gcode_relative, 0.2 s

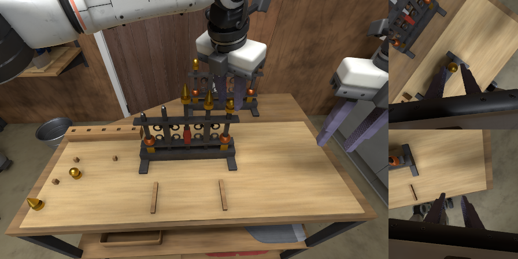R 380 -317 240, 0 -1 -100, -36 -93 1, 42. L 521 -118 248, 19 -20 -96, -71 -70 0, 38. Base. Head -3 46. Camera 151 -5 531, 69 -4 -72, -5 -100 0

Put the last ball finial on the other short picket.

T1 G91 G1 X8.1 Y10.1 Z14.2 A-0.9 B0.1 C14.3 S41.7
T2 G91 G1 X-7.1 Y6.6 Z34.7
